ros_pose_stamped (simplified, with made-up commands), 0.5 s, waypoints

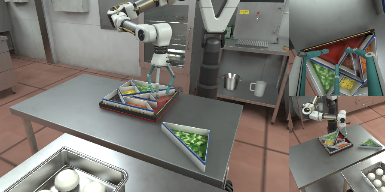R 397 -314 68, -1 0 -100, 37 -93 0, 65, tips 0 -38 199, 34 20 199, -34 20 199. Base. Camera 1389 -301 531, -90 -8 -44, -8 100 -1
pose: {position: {x: 0.3975, y: -0.3141, z: 0.0685}, orientation: {x: 0.982, y: 0.190, z: -0.003, w: 0.000}}
gripper: {position: 0.0653}
thumb: {thumb_x: 0.0000, thumb_y: -0.0385, thumb_z: 0.1993}
index: {index_x: 0.0336, index_y: 0.0202, index_z: 0.1992}
middle: {middle_x: -0.0341, middle_y: 0.0199, middle_z: 0.1994}
base: {forward: 0.0000, left: 0.0000, turn_left: 0.000}

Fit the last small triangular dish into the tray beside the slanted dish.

pose: {position: {x: 0.4003, y: -0.3361, z: 0.0503}, orientation: {x: 0.980, y: 0.200, z: -0.003, w: -0.001}}
gripper: {position: 0.0645}
thumb: {thumb_x: 0.0000, thumb_y: -0.0385, thumb_z: 0.1997}
index: {index_x: 0.0333, index_y: 0.0200, index_z: 0.1992}
middle: {middle_x: -0.0336, middle_y: 0.0199, middle_z: 0.1994}
base: {forward: 0.0000, left: 0.0002, turn_left: 0.000}
